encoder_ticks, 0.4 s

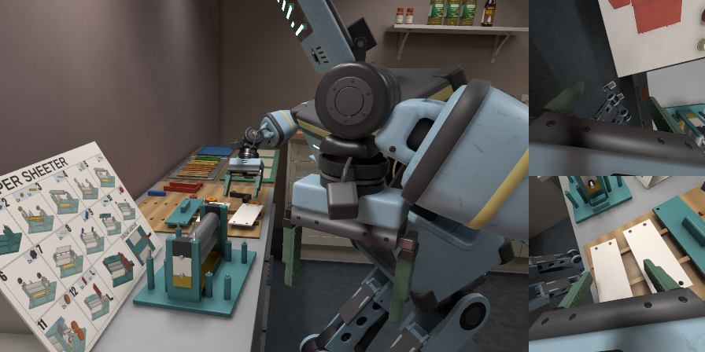R joints 105 117 -96 135 -57 47 -61, 296 -369 86, 29 62 -73, 86 -51 -8, 91. L joints 148 89 -91 127 -72 112 -93, 329 418 240, 0 0 -100, 70 -71 0, 110. Torso joints 378. Base. Camera 506 747 471, -24 -93 -27, -97 24 3
3241,3376,958,3579,1398,2587,1358,91,3731,3062,1016,3498,1232,3322,985,110,378,0,0,2048

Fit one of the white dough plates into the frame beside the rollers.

3279,3451,875,3586,1440,2608,1174,91,3731,3061,1017,3497,1233,3323,986,110,377,0,0,2048
